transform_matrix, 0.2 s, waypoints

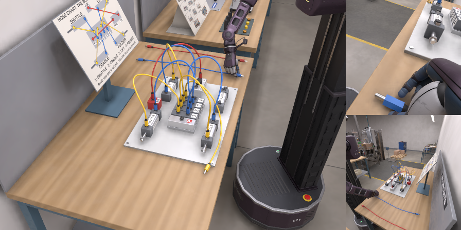R 266 -206 872, -37 20 -91, 57 82 -5, 13, tips 13 21 104, 13 56 104, 5 37 62, -8 34 56, -18 33 50. Base. Camera 903 1187 1839, -16 -75 -64, -98 21 -1
matrix: -0.730 0.572 -0.373 0.266 0.538 0.818 0.202 -0.206 0.421 -0.053 -0.905 0.872; gripper: 0.013; thumb: 0.013 0.021 0.104; index: 0.013 0.056 0.104; middle: 0.005 0.037 0.062; ring: -0.008 0.034 0.056; little: -0.018 0.033 0.050
base: 0.000 0.000 0.000

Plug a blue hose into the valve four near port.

matrix: -0.729 0.568 -0.382 0.262 0.539 0.821 0.191 -0.207 0.422 -0.066 -0.904 0.866; gripper: 0.009; thumb: 0.013 0.026 0.104; index: 0.012 0.055 0.105
